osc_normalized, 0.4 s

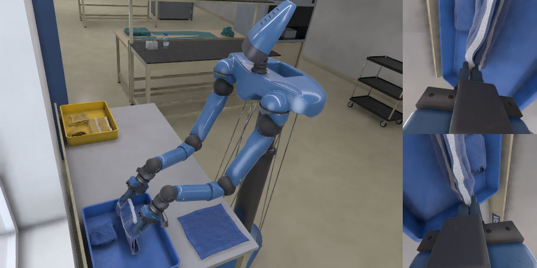R 714 40 955, 61 0 -79, 79 0 61, 8. L 715 239 956, 61 -1 -79, -79 0 -61, 11. Base. Camera 952 1092 2045, -43 -73 -54, -89 44 11

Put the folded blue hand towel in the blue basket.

[-0.093, -0.001, -0.184, -0.004, 0.166, -0.011, 0.89, -0.089, -0.001, -0.181, 0.000, 0.166, 0.001, 0.87, 0.000, 0.000, 0.000]
